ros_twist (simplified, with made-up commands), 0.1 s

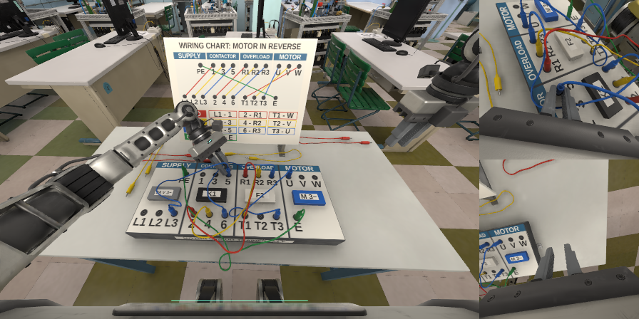R 410 -399 220, 0 0 -100, 1 -100 0, 21. L 426 45 76, -43 -55 -72, -78 62 0, 12. Base. Head 0 50. Camera 115 0 497, 64 0 -76, 0 -100 0

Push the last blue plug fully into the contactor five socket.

right_twist: {linear: {x: 0.000, y: 0.000, z: 0.000}, angular: {x: 0.00, y: 0.00, z: 0.00}}
right_gripper: {position: 0.021}
left_twist: {linear: {x: 0.000, y: 0.000, z: -0.026}, angular: {x: 0.00, y: 0.00, z: 0.00}}
left_gripper: {position: 0.006}
cmd_vel: {linear: {x: 0.000, y: 0.000}, angular: {z: 0.00}}
head: {pan: 0.00, tilt: 0.00}
